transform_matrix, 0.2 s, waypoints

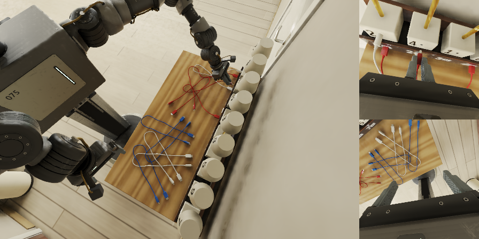R 456 -31 1210, 0 0 -100, 0 -100 0, 110. L 504 653 936, 62 17 -76, 27 -96 1, 11. Camera 668 110 1728, -26 23 -94, 74 67 -4
right matrix: 1.000 0.000 0.000 0.456 0.000 -1.000 0.000 -0.031 0.000 0.000 -1.000 1.210; gripper: 0.110
left matrix: 0.734 0.274 0.622 0.504 0.213 -0.962 0.172 0.653 0.645 0.006 -0.764 0.936; gripper: 0.011

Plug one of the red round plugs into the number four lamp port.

left matrix: 0.734 0.274 0.622 0.512 0.213 -0.962 0.172 0.657 0.645 0.006 -0.764 0.936; gripper: 0.000
